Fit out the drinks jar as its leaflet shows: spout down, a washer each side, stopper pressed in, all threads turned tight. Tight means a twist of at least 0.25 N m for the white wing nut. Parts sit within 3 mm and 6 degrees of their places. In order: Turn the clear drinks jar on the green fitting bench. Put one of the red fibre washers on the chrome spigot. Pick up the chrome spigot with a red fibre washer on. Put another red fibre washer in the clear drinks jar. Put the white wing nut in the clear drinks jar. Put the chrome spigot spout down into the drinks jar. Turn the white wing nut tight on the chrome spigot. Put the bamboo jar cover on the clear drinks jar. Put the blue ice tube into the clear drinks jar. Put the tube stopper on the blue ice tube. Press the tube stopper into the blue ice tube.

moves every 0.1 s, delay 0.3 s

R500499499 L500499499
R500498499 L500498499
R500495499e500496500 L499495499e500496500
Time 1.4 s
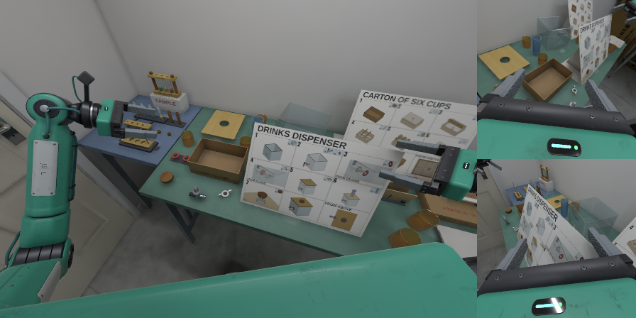C550 R593589323434533567568488572110e620640225 L438589358587540529533496406110e378630274

R499491499e500491500 L499490499e500491500
R499486498e499487500 L500486498e500487500
R500482498e500483500 L500483498e501483500
R500479499e501479501 L500479499e500480501
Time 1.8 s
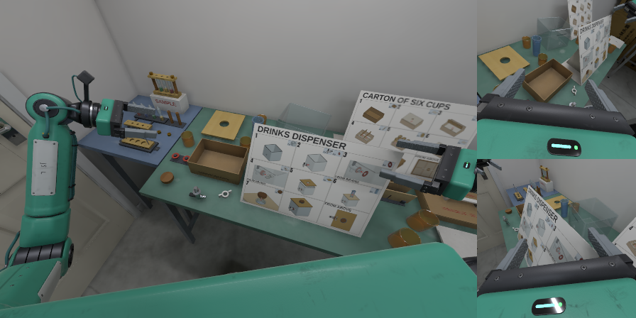C550 R593589324434533567568488572110e621640225 L438588358587540529533496406110e378630274

R500476499e503478502 L500476499e500478502
R500474499e504477504 L499474499e499477503
R500476499e502478502 L499476499e500478502
R499478499e501479501 L500477499e500479501
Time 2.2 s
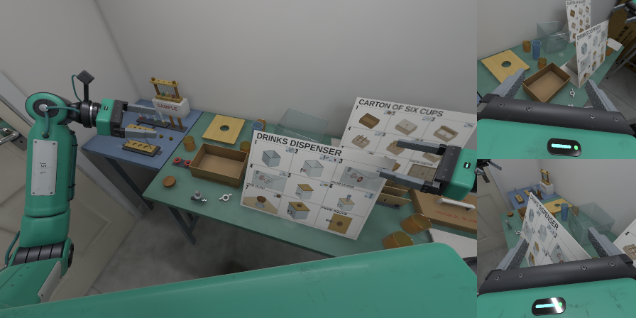C550 R593588323434533567568489572110e621640225 L438588358587540529533496406110e378631274

R499480499e500480500 L500480499e500480500
R500480499e500480500 L500480499e500480500
R500479498e500480501 L499479499e501480500
R500478498e501479501 L499478498e500479501
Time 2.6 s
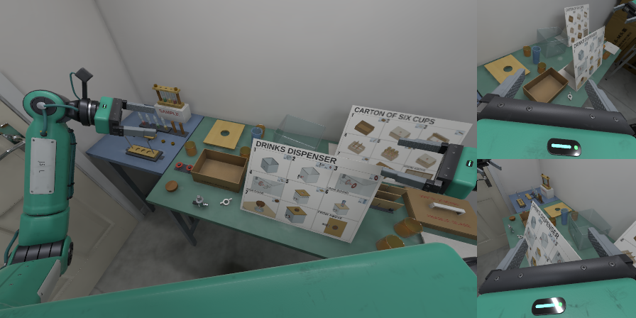C550 R593587324434533567568489572110e622640225 L438587358587540529533496406110e378630275

R500479499e501480501 L500479498e500480500
R500480499e500480500 L500480499e501481500
R499479499e500480501 L500479499e501480501
R499479499e500480501 L500479499e500480500
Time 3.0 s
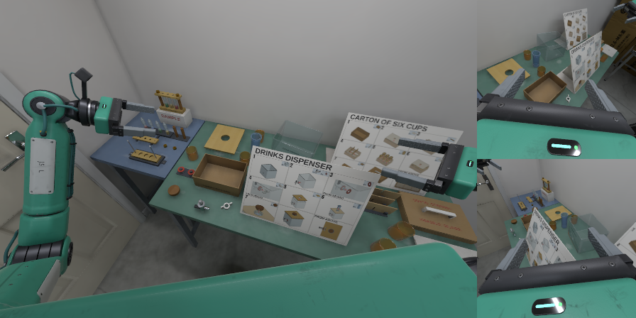C550 R593587323434533567568489572110e622640225 L438587358587540529533496406110e377630275

R500479498e501479501 L500479499e500479501
R500479498e500480500 L499480499e500480500
R500479499e501479501 L499479498e500480500
R499480499e500480500 L500480498e501481500
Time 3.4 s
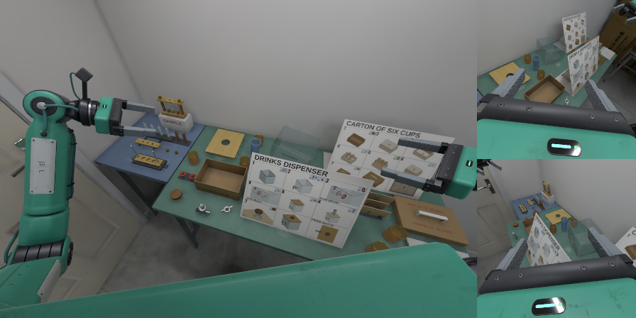C550 R593587323434533567568489572110e622640226 L438587358587540529533496406110e377630275

R499479499e500480500 L500479499e501480501
R500479498e500480501 L500479499e500479501
R500479498e500480501 L499479499e500480500
R500479499e501479501 L499479498e500480501
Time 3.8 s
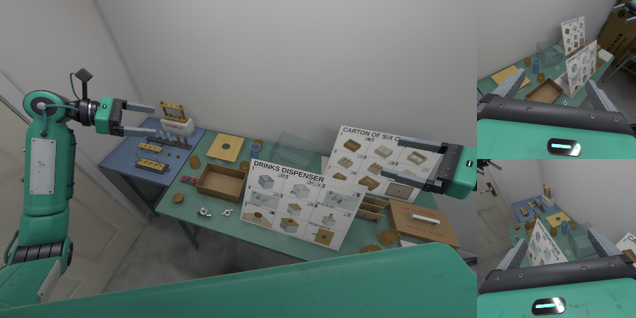C550 R593587323434533567568489572110e622640225 L438587358587540529533496406110e377630275

R500480499e501480500 L500480498e501480500
R500479499e500480501 L500479499e500480501
R499479498e500480501 L500479499e501480501
R499479498e500480500 L499479499e501480500
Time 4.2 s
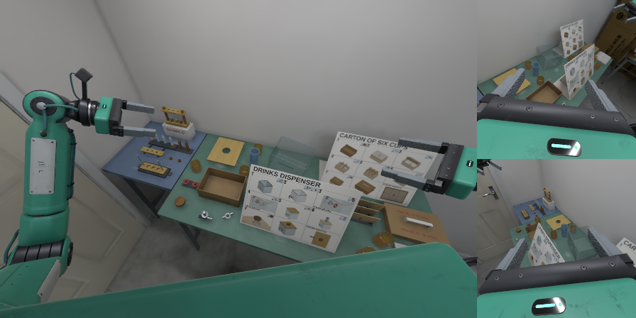C550 R593587323434533567568488572110e622640225 L438587358587540529533496406110e377630275

R500480499e499480499 L499481498e500480499
R500483499e497481498 L500483498e501481498
R500487498e497485498 L500487498e501485498
R500491498e499490499 L500491499e501491500
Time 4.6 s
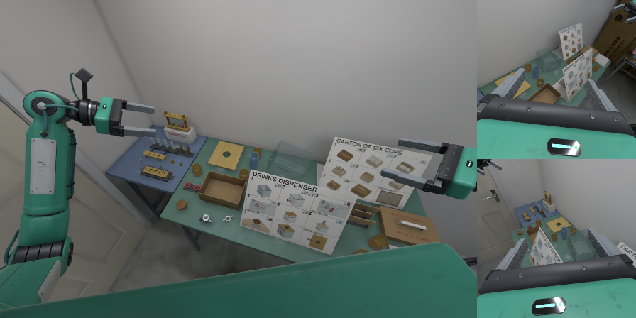C550 R593588323434533567568488572110e621639225 L438587358587540529533496406110e377629274

hold
L500498499
hold
hold
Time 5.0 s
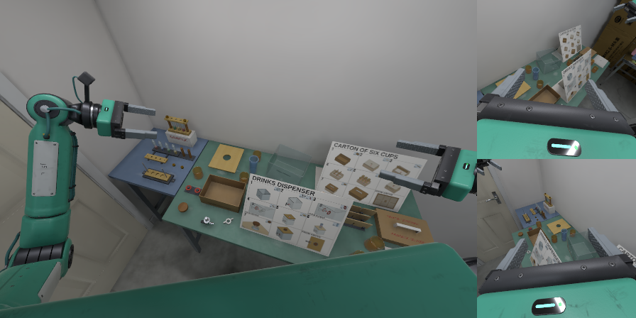C550 R593589323434533567568488572110e620640224 L438589358587540529533496406110e378630274

hold
R492496507496499499500
R485494517491498499500
R480495527487497499500
R476498534484497499500
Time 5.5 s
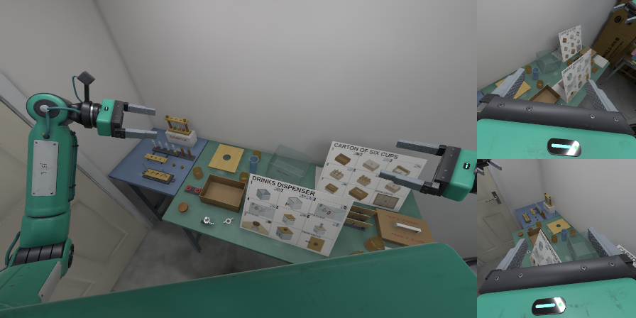C550 R593589323434533567568488572110e620640224 L438589358587540529533496406110e378630274

R474503537484497499500
R474508537485496500500
R476515536486496500500
R478522535488497500483
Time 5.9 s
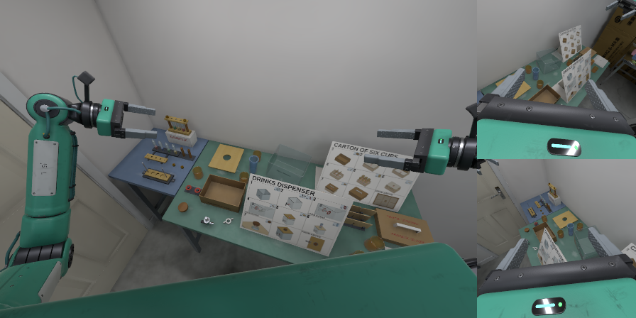C550 R584588335432546557565502576110e637626238 L438589358587540529533496406110e378630274

R481528534490499500500
R482532532491500500461
R483535529492500498500
R482537527494501496477
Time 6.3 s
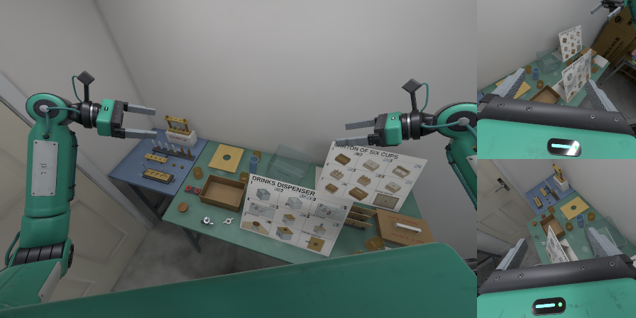C550 R574595352429557541560519578110e649607255 L438588358587540529533496406110e378630274

R481539525495503493500
R480540522495504491480
R480541520495504489500
R481543518496503488500
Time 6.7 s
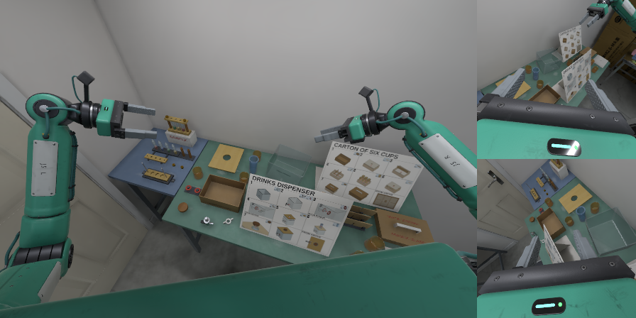C550 R566611366431564533561527574050e648603270 L438588358587540529533496406110e378630273

R484544517497502489500
R487546516497501489500
R491547513499498489500
R494547512500496491500
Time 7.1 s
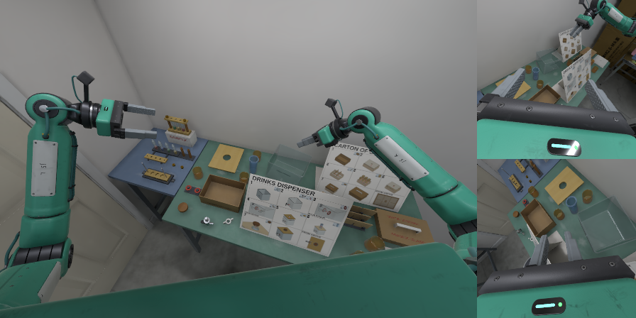C550 R558630376444577531569522569030e639610283 L438588358587540529533496406110e378630273

R499548511501494492500e480517508
R503548511503492493500
R507547511505490495500
R511544511506488496500
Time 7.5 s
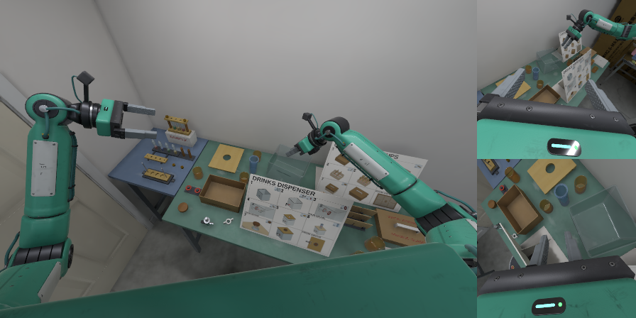C550 R554651383456585527570514570030e629618290 L438588358587540529533496406110e378630273

R512537509505489498500
R511527507504491499500
R506513503503495499500
R502502500
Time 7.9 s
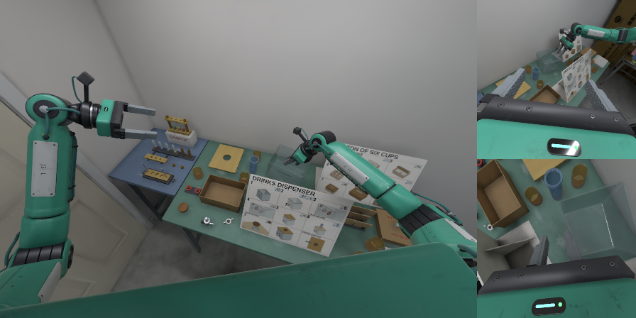C550 R557673388459587526559504581030e624623291 L438589358587540529533496406110e378630273

L499499498
R500499498500500500500
hold
R500501499
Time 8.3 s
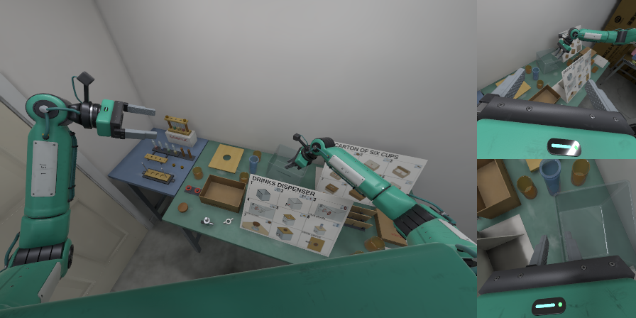C550 R560680391457587526552500585030e622624291 L438589358587540529533496406110e378630273

R499513501
R498526502
R498530502
R499527501500501500500
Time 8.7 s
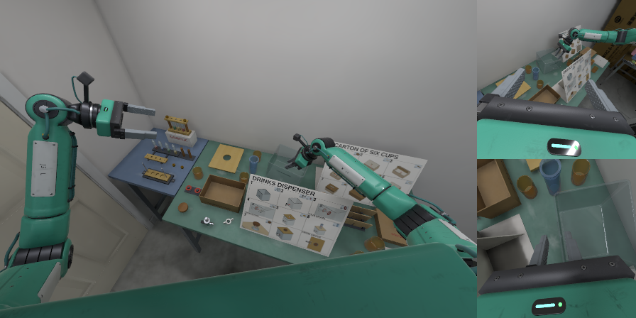C550 R560681391457587526552500585030e622625291 L438589358587540529533496406110e378630273

R500522499
R500517499
R500509499
hold
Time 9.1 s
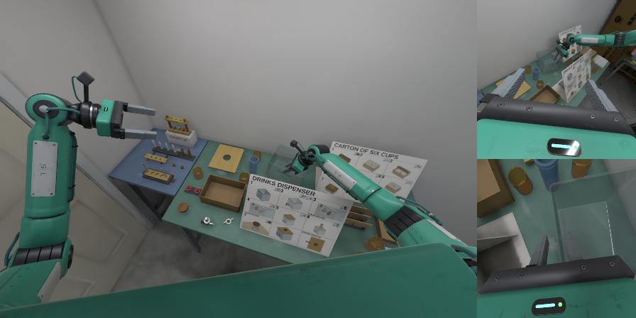C550 R560693392457587526553501585030e617628292 L438589358587540529533496406110e378630273

R500499499
R500499499501500500470
hold
R500498499500500500500
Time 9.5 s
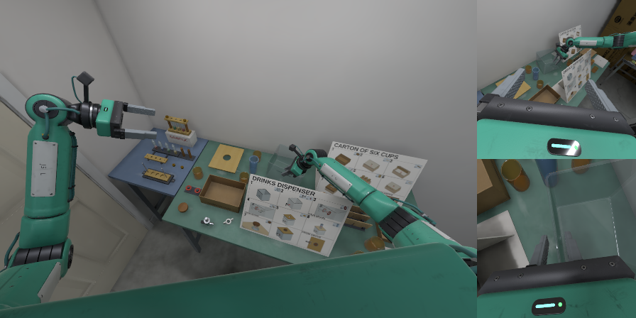C550 R560698392457587526553500585030e615630292 L438589358587540529533496406110e378630273

hold
hold
hold
R499498499500501500500
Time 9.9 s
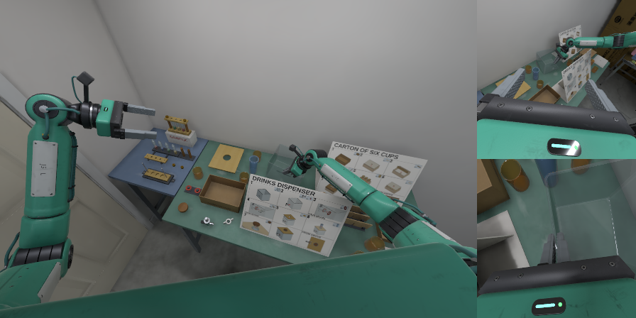C550 R560698392457586526553500585005e615630292 L438589358587540529533496406110e378630273

R498498501500505500500
R497498503500509500500
R498498504501511500500
R499498504501511500500
R499498504501511500500
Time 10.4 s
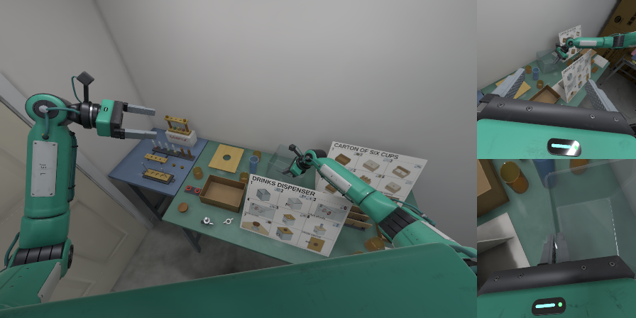C550 R559698393459586529558501581005e615631292 L438589357587540529533496406110e378630273

R498498504501511500500
R498498504501511500500
R497498503501510500500e491507500
R497498503501510500500
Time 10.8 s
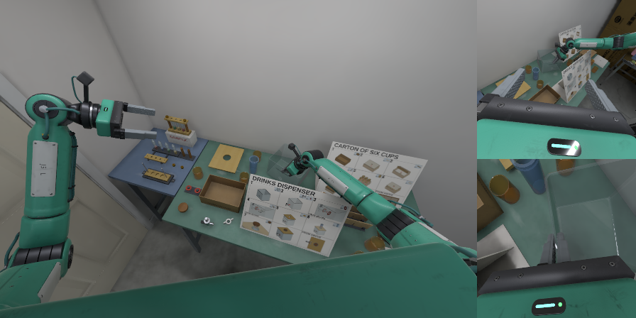C550 R558698395464587535570501572005e614632291 L438589357587540529533496406110e378630273

R498498503501510500500
R498498504501511500500
R497498504501511499500
R497498503501510499500
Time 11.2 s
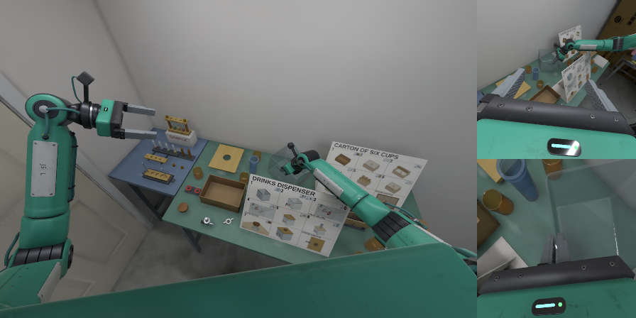C550 R558698397470587540581501558005e611634290 L438589357587540529533496406110e378630273

R498498503501510499500
R498498504501510499500
R498498503501509499500
R500498501501506499500
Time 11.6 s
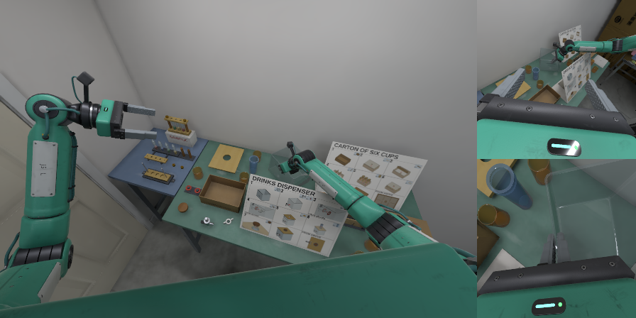C550 R557698399477587544589501546005e609636290 L438589357587540529533496406110e378630273

R500498500501502499525
hold
hold
hold
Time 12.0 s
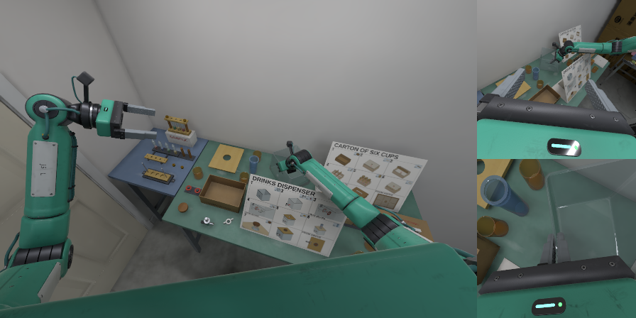C550 R556698400481587546593501536005e606638290 L438589357587540529533496406110e378630273

R500498498
R500488498
R500476499
R500471499
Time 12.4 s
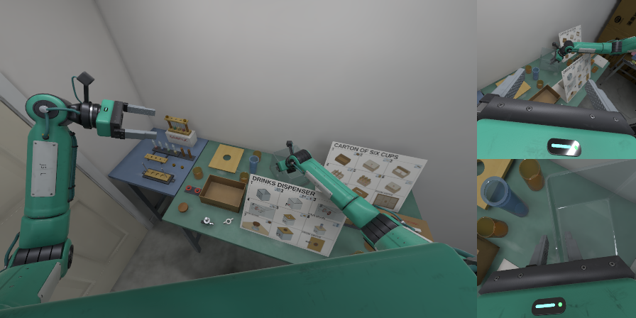C550 R556698400482586547593500536030e605638291 L438589358587540529533496406110e378630273

R501473499
R500483499
R500494500
hold
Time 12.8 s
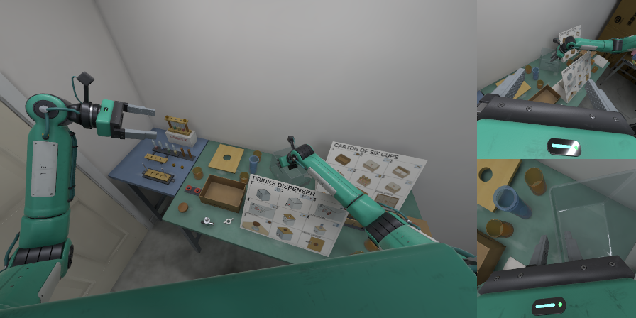C550 R556688400483586547593499536030e608636291 L438589358587540529533496406110e378630273

R500499499
hold
hold
R501498498
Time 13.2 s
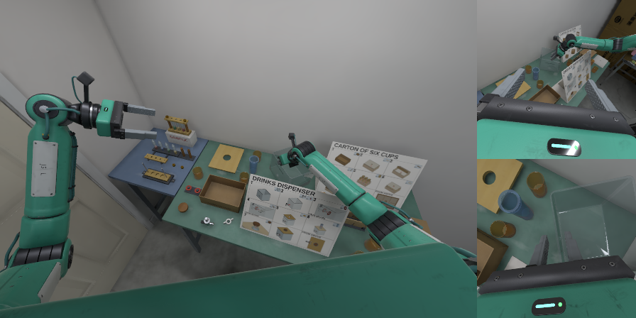C550 R556686400482586547593500536030e609635292 L438589358587540529533496406110e378630273

hold
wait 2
R494493495501498499503 L500510494501496500500
R487489493503495497512 L499523489501491499500
R484493500504493496500 L498532485501487499500
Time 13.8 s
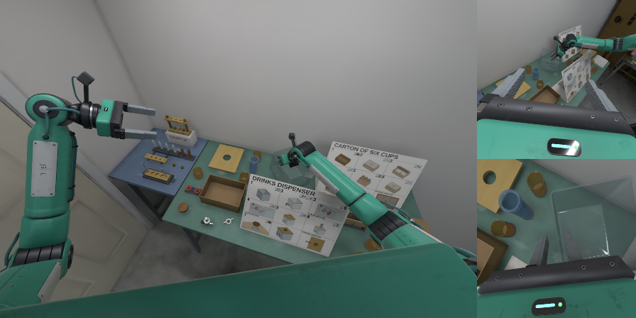C550 R556685400482586547593500536030e609635291 L438589358587540529533496406110e378630273

R484499508503493496500 L497537484501484500500
R489501508501496497500 L497539484500483500500e510525451
L497539485499483501500e514523452
L498537486499483502500e514519455
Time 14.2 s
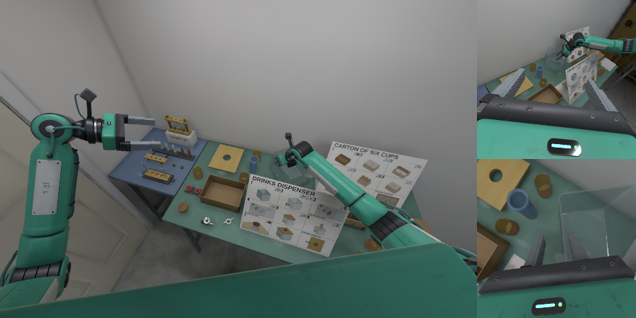C550 R552683399482585549591495541042e609635292 L437598354583539540544497410110e378636261

L498535486499483502500e515516457
L497534486498483502500e519514461
L495533487497483503500e522513464
L495532487497484503500e525512468
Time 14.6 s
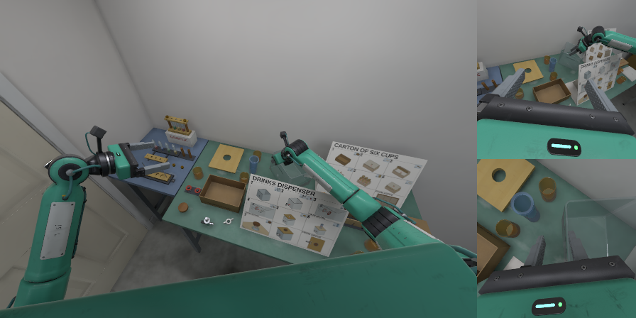C550 R549683402483585549589492545042e607635295 L436617347567541562569497427110e385648234

L495531488497484503500
L495529488496484504500
L495528488496484504500
L496523490496486503500
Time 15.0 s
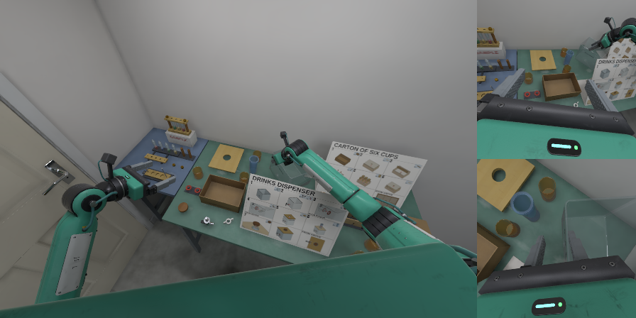C550 R549683402483585549589492545042e606635295 L434630343551545574583497444110e392652222

L497517492497490503500
L498509495498495502500
hold
hold
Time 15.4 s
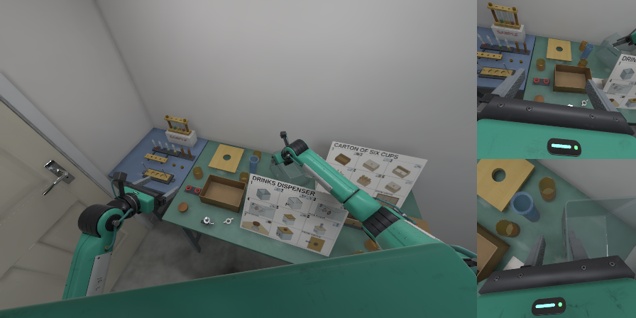C550 R549683402483585549589492545042e606635295 L432643338528552581594500467110e408657209

hold
hold
L500499499
L500499499
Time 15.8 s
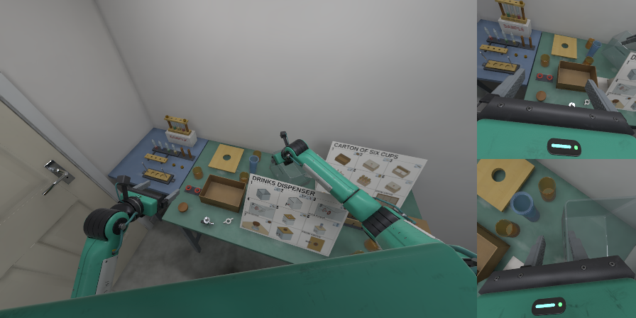C550 R549683402483585549589492545042e606635295 L432645337526553581595500470110e409657209

L500499498
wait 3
B500502499
B502508497
B504516494
B505525490
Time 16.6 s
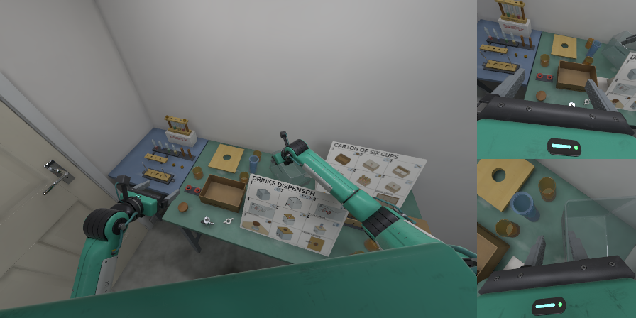C550 R549683402483585549589492545042e606635295 L432645337526553581595500469110e409657209

B507533487
B509541484
B510547481
B511553479
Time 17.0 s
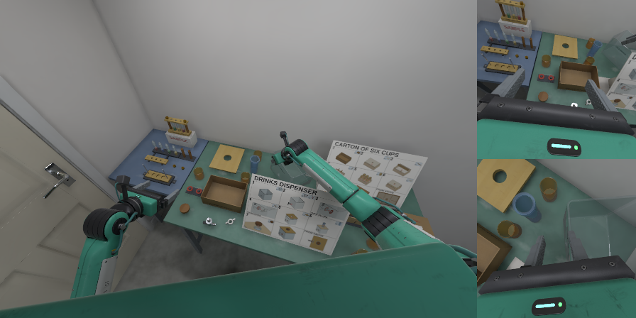C550 R548683402483585549589492545042e604635295 L431645337525553581595501470110e407657209

B513558477
B514562475
B515564474
B515566474
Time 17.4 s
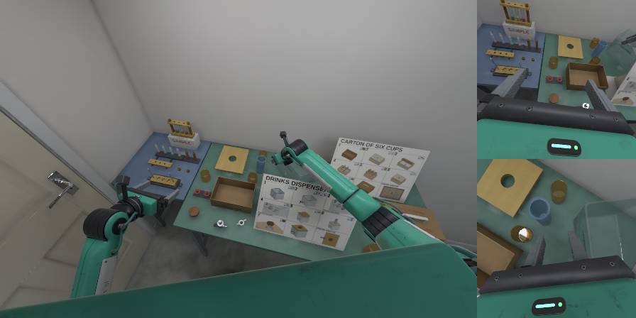C550 R548683402483585549589492545042e605635295 L431645337526553581595500469110e409657209

B515567474
B515566474
B514564474
B513561475
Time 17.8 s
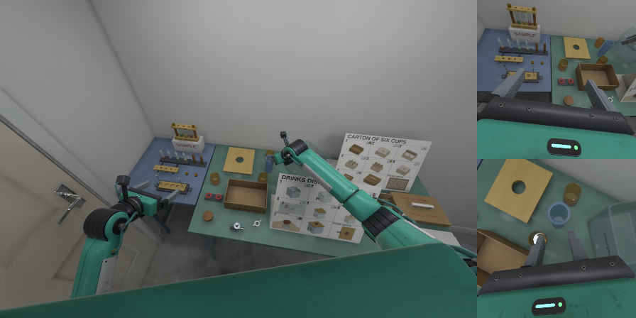C550 R549683402483585549589492545042e603635294 L432645337526553581595500469110e405657210

B513557477
B512552479
B510546482
B508539485
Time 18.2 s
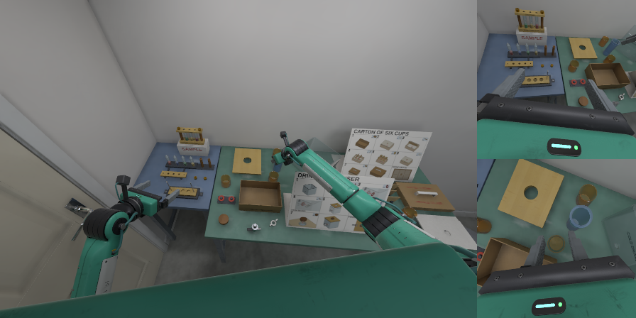C550 R549683402483585549589492545042e607635295 L432645337526553581595500469110e410657209

B507532487
B505524490
B503516494
hold
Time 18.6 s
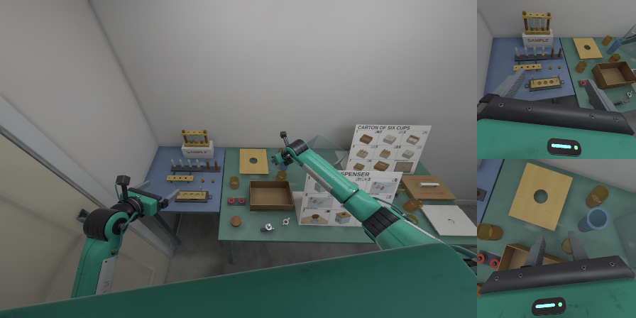C550 R549683402483585549589492545042e607635295 L432645337526553581595500469110e410657209

R502499499
hold
hold
hold
